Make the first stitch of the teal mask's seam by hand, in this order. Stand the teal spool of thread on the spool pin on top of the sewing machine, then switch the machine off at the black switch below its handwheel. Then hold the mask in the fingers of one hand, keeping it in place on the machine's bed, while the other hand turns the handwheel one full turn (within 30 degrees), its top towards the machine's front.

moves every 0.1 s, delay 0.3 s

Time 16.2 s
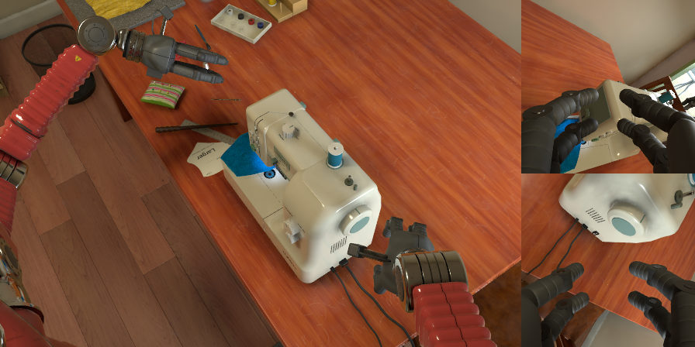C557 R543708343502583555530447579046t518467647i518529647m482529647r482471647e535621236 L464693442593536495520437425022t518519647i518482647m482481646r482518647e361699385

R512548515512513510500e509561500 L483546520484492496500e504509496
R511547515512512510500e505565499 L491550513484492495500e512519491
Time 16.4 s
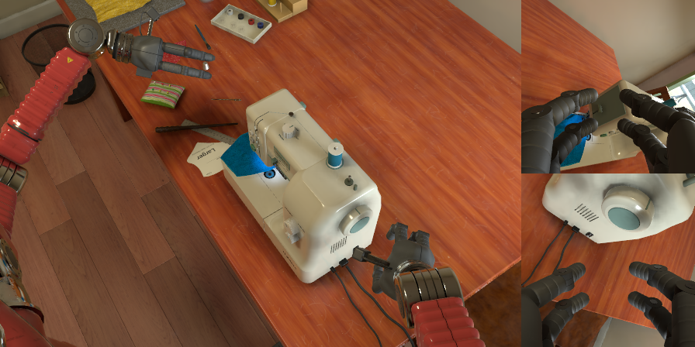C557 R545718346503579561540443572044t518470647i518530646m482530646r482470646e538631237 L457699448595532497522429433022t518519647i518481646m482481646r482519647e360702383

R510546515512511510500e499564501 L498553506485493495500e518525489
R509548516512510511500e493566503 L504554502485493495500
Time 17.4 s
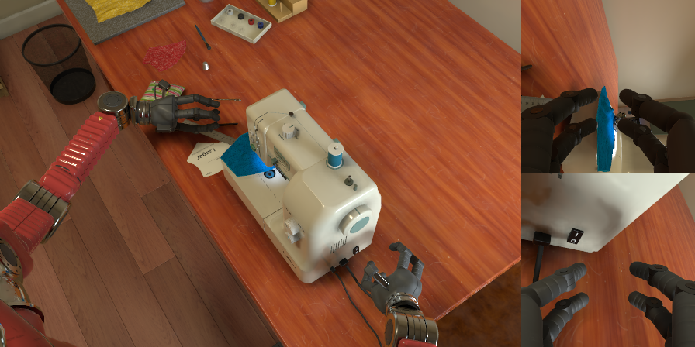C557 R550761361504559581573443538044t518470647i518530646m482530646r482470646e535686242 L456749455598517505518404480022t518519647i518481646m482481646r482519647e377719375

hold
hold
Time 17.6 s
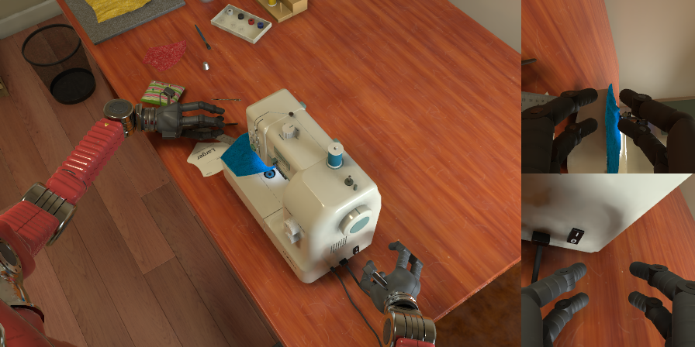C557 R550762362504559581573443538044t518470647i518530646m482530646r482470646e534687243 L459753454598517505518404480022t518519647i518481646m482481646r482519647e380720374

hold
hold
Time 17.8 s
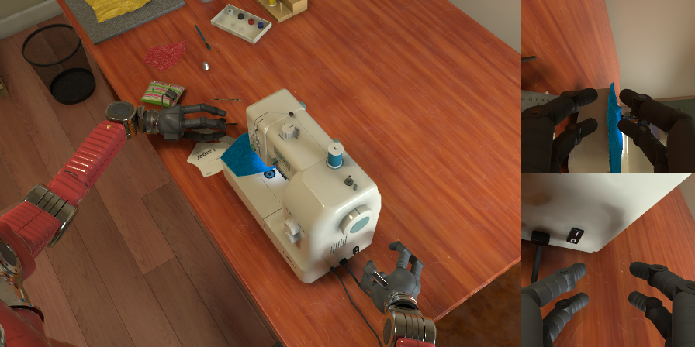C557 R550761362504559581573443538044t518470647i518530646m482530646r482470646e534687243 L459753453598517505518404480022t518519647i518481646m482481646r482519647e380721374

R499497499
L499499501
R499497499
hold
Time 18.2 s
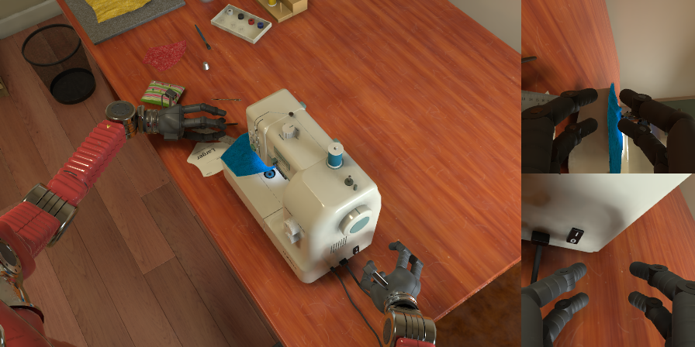C557 R550761362504559581573443538044t518470647i518530646m482530646r482470646e534687243 L459753453598517505518404480022t518519647i518481646m482481646r482519647e380721374

hold
R499499500
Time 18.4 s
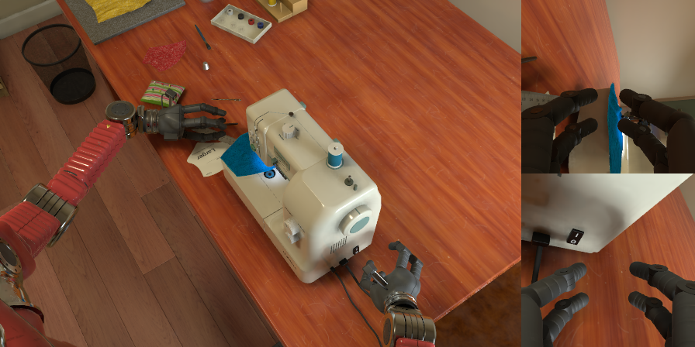C557 R550761362504559581573443538044t518470647i518530646m482530646r482470646e534687243 L459753454598517505518404480022t518519647i518481646m482481646r482519647e380720374

R498502503
R495505507
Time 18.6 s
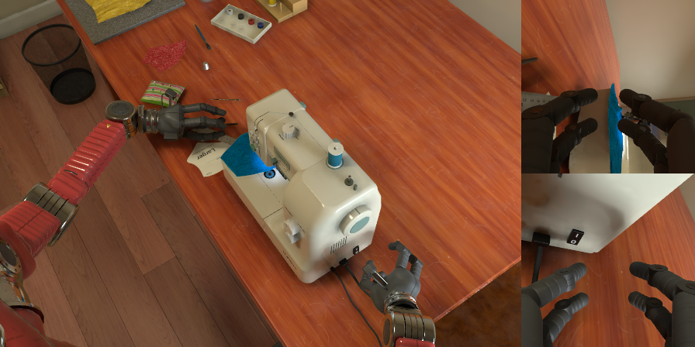C557 R550761362504559581573443538044t518470647i518530646m482530646r482470646e534686243 L459753454598517505518404480022t518519647i518481646m482481646r482519647e380720374

R491508512
R490507515
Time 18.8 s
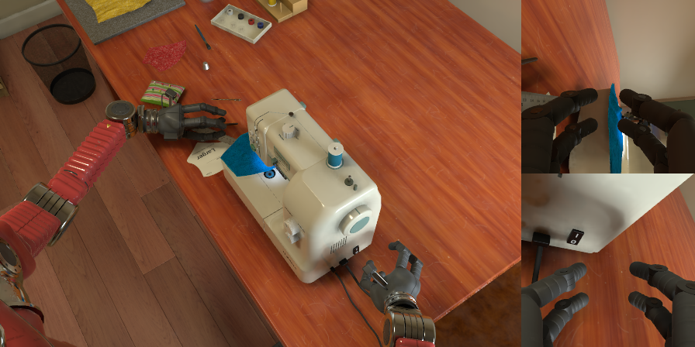C557 R550761362504559581573443538044t518470647i518530646m482530646r482470646e534686243 L459753454598517505518404480022t518519647i518481646m482481646r482519647e380720374

R490505514
R493501511
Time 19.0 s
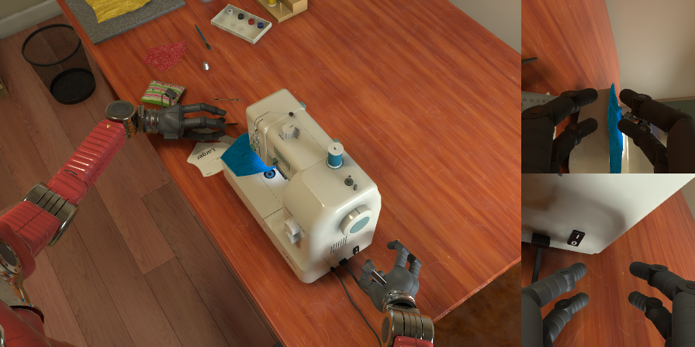C557 R549762363504559581573443538044t518470647i518530646m482530646r482470646e533688245 L459753454598517505518404480022t518519647i518481646m482481646r482519647e380720374

R495499507 L500498499
R494498507
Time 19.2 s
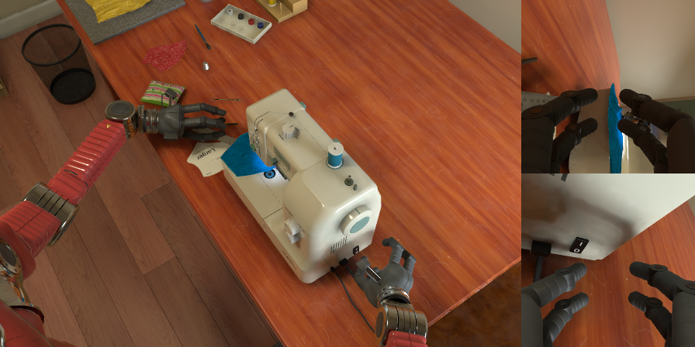C557 R547764366504559581573443538044t518470647i518530646m482530646r482470646e531690248 L459753454598517505518404480022t518519647i518481646m482481646r482519647e380720374

Rt500500499
Rt501500499
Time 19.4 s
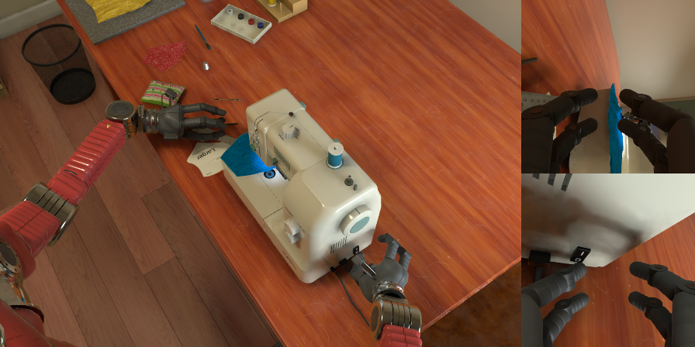C557 R546765368504559581573443538044t518470647i518530646m482530646r482470646e529691250 L459753454598517505518404480022t518519647i518481646m482481646r482519647e380720374

hold
hold
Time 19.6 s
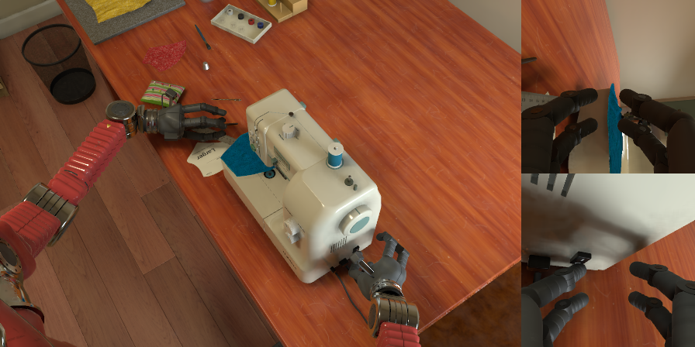C557 R545765370504559580573443538044t518470647i518530646m482530646r482470646e528691251 L459753453598517505518404480022t518519647i518481646m482481646r482519647e380721374

R500497497
R503496492
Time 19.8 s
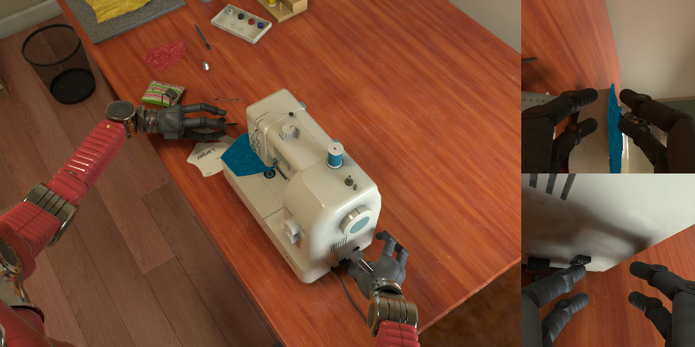C557 R545765370504559580572443538045t518469646i518530646m482530646r482470646e528691251 L459753453598517505518404480022t518519647i518481646m482481646r482519647e380721374

R508493485t501501500e510495486
R512491480e513492482
R511491482e512491483
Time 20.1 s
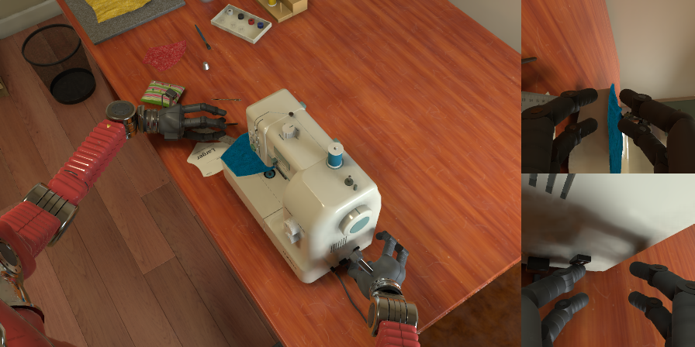C557 R545765369504559581572443538045t518469646i518530646m482530646r482470646e528691251 L459753454598517505518404480022t518519647i518481646m482481646r482519647e380721374

R507491488e508493487
R502493494e504496494
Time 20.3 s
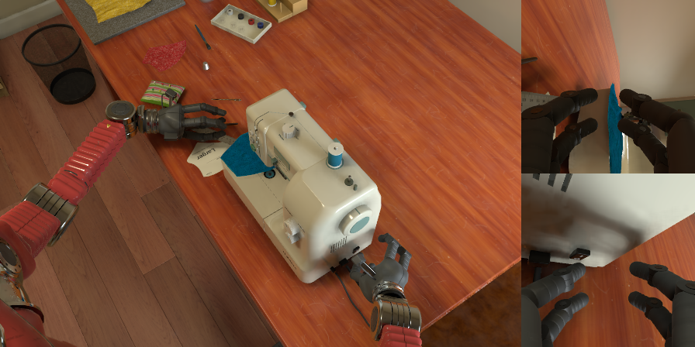C557 R547764366504559581573443538044t519470646i518530646m482530646r482470646e532689247 L459753453598517505518404480022t518519647i518481646m482481646r482519647e380721374

Re502498497
hold
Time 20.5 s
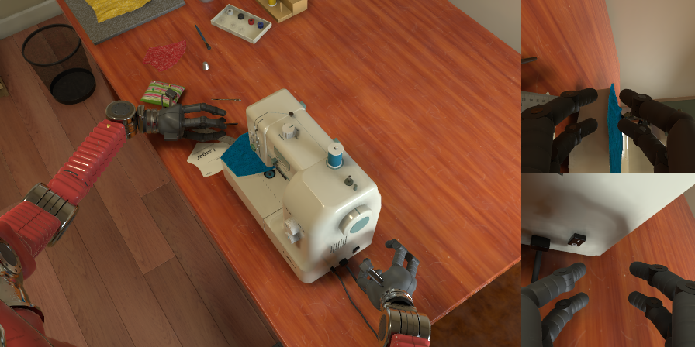C557 R550762363504559581573443538044t519470646i518530646m482530646r482470646e534687244 L459753453598517505518404480022t518519647i518481646m482481646r482519647e380721374

hold
R500496499502502500500t499497500i500502500m500502500r500498500e501500497
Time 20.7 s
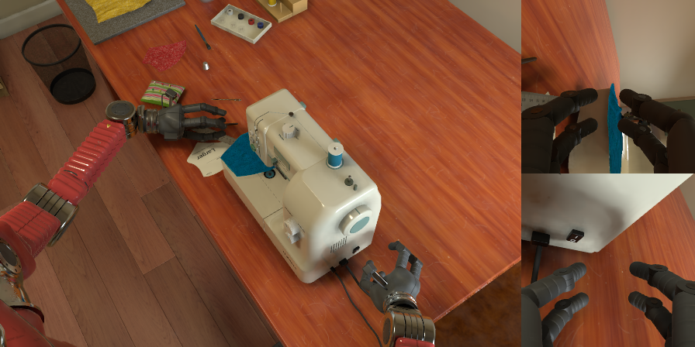C557 R550761362504559581573443538044t519470646i518530646m482530646r482470646e534687243 L459753454598517505518404480022t518519647i518481646m482481646r482519647e380720374

R498494499504503501500t499494500i500506500m500506500r500494500e500507492
R497492498506504502500t500491500i500509500m500509500r500491500e497520484
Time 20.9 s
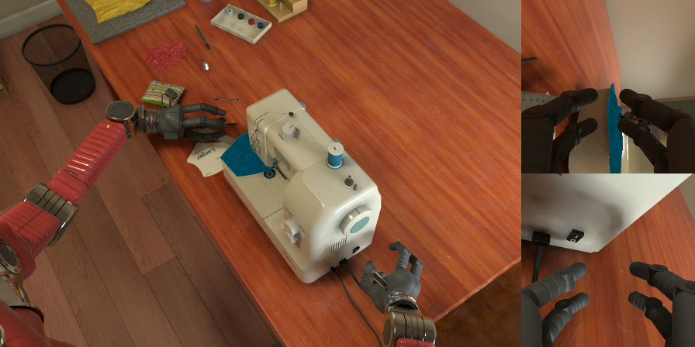C557 R550761362504559581573443538044t519470646i518530646m482530646r482470646e534687243 L459753453598517505518404480022t518519647i518481646m482481646r482519647e380721374

R497488497509507503500t500489500i500511500m500511500r500489500e492536474
R499482495513509505500t500490500i500510500m500510500r500490500
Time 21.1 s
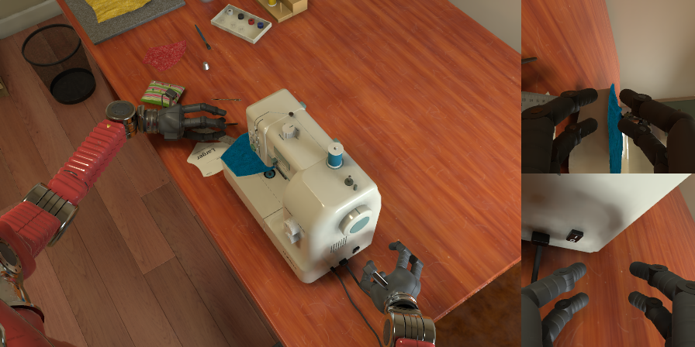C557 R550761362505558581573442537045t519470646i518531646m482531646r482469646e534687243 L459753454598517505518404480022t518519647i518481646m482481646r482519647e380721374

R499478493515508508500
R497475493515505511500
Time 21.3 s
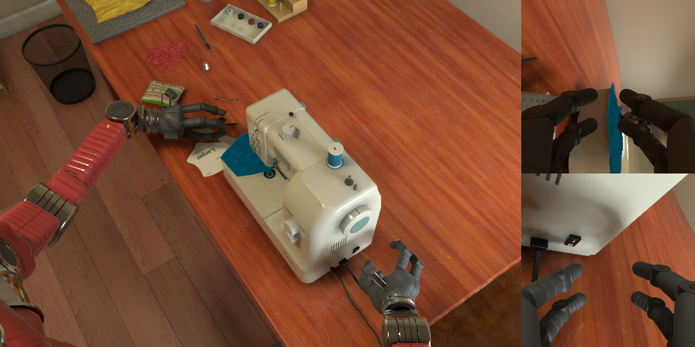C557 R550759361506555583575442532054t518465646i518535646m482535646r482465646e534690240 L459753454598517505518404480022t518519647i518481646m482481646r482519647e380720374

R494476494513500513500
R492477495511497515500
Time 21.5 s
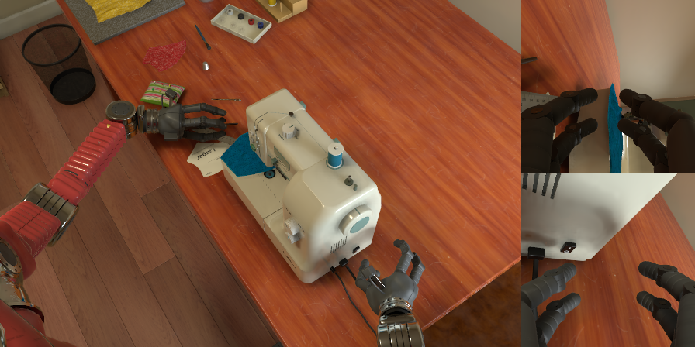C557 R549755360511546588580443520070t518457646i518542646m482542646r482458646e531702231 L459753453598517505518404480022t518519647i518481646m482481646r482519647e380721374

R494479495508496516500
R494482495506495516500e520450512
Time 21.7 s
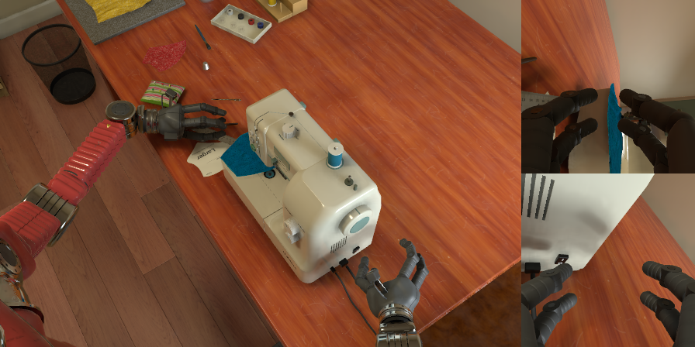C557 R549750359509538592585449513073t518455646i518544646m482544646r482456646e532702227 L459753453598517505518404480022t518519647i518481646m482481646r482519647e380721374

R495483495504493515500e515452516
R493483495504492516500e510458519
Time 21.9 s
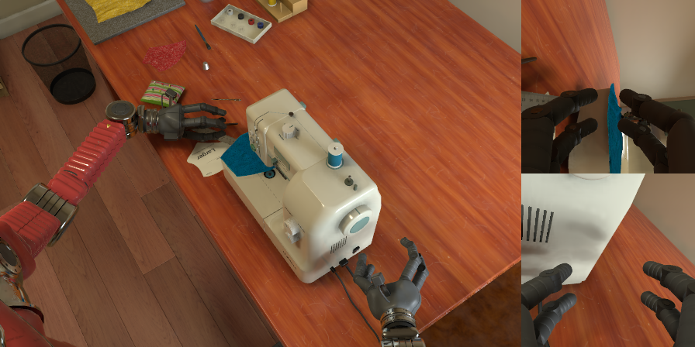C557 R548747358505533594589455512073t518455646i518544646m482544646r482456646e534698227 L459753453598517505518404480022t518519647i518481646m482481646r482519647e380721374

R493484496503491517500e504466517
R493483497502491517500
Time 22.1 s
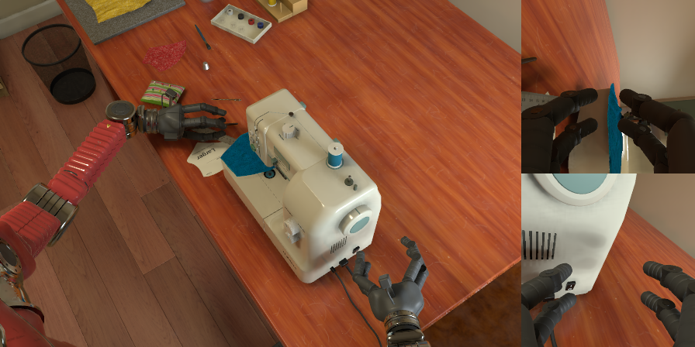C557 R546743358498529596593465512073t518455646i518544646m482544646r482456646e538688229 L459753454598517505518404480022t518519647i518481646m482481646r482519647e380721374

R493484498501491517500
R493485498500491517500e499491511
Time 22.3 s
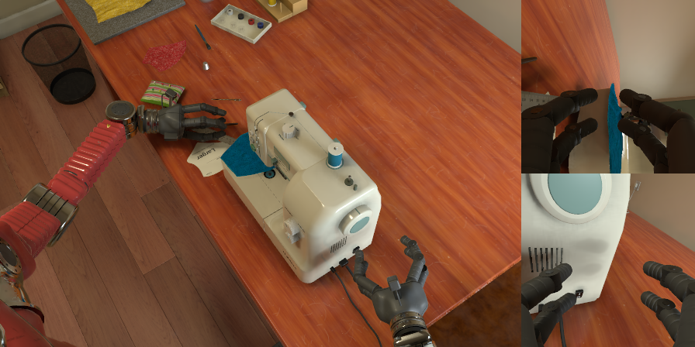C557 R544739356488525596596478518073t518455646i518544646m482544646r482456646e541676234 L459753453598517505518404480022t518519647i518481646m482481646r482519647e380721374

R493485498500491517500e498496508
R494485498500491517500e497500507
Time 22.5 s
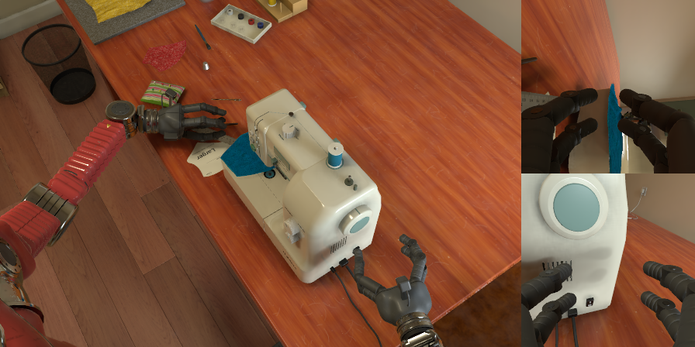C557 R543736356481522596596486523073t518455646i518544646m482544646r482456646e541673236 L459753454598517505518404480022t518519647i518481646m482481646r482519647e380720374

R494484499500491517500e496501510
R495485499499491517500e496503512
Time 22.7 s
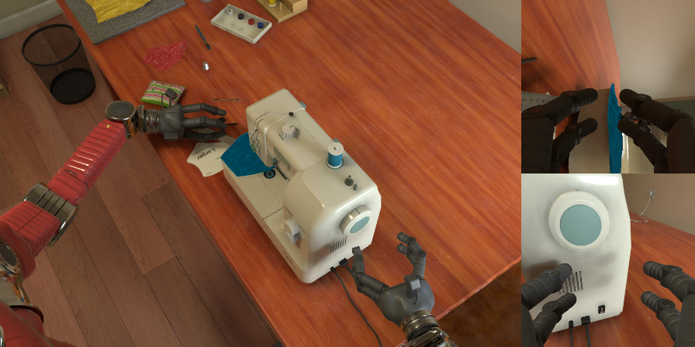C557 R542733356472519594596498529073t518455646i518544646m482544646r482456646e541671238 L459753453598517505518404480022t518519647i518481646m482481646r482519647e380720374

R495485500500491517500e494504514
R496484501500491517500
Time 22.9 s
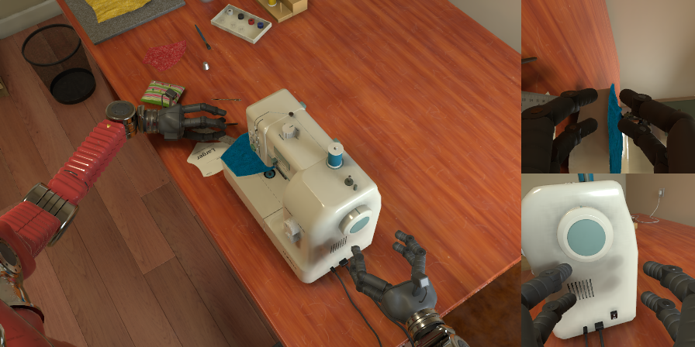C557 R540730355464516592593509535073t518455646i518544646m482544646r482456646e540670240 L459753453598517505518404480022t518519647i518481646m482481646r482519647e380720374

R497485501500493515500
R498487501500495512500
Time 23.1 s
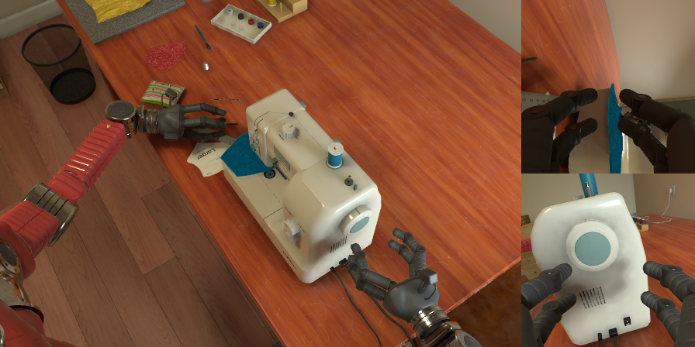C557 R539727355455510589588524542073t518455646i518544646m482544646r482456646e539671244 L459753453598517505518404480022t518519647i518481646m482481646r482519647e380721374

R498492500500497507500
hold
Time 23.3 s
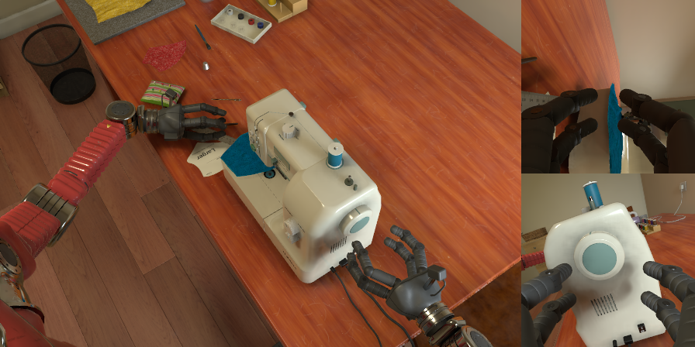C557 R538724355450506586583532546073t518455646i518544646m482544646r482456646e538672245 L459753453598517505518404480022t518519647i518481646m482481646r482519647e380721374

hold
R497499505t500502500i500498500m500498500r500502500 L503500498
